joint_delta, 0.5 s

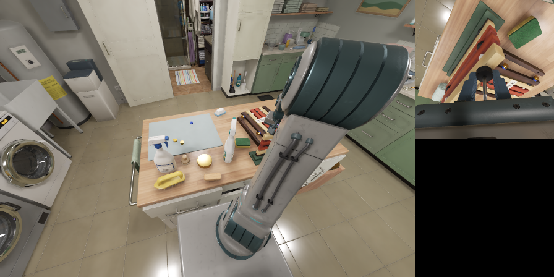R joints 46 9 5 122 -6 30 12, 399 -313 228, 23 -25 -94, 75 66 1, 27. Torso joints 595. Base. Head -14 48. Camera 0 131 725, 65 -16 -74, -24 -97 0

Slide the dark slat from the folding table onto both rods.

R501490500492504518496515 B500500500
